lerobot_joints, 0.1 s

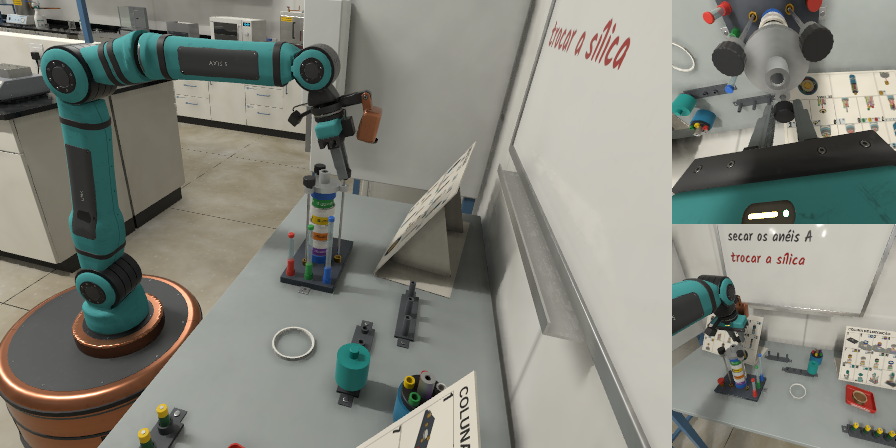R joints 0 2 86 1 73 0, 743 -3 262, 32 1 -95, 0 100 1, 26. Camera 855 -831 588, -12 87 -49, 98 18 7
{"j1.pos": 0.4, "j2.pos": 1.6, "j3.pos": 86.5, "j4.pos": 0.6, "j5.pos": 73.3, "j6.pos": -0.4, "grip.pos": 24}

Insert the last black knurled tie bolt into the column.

{"j1.pos": 0.4, "j2.pos": 1.6, "j3.pos": 86.8, "j4.pos": 0.6, "j5.pos": 72.9, "j6.pos": -0.4, "grip.pos": 17}
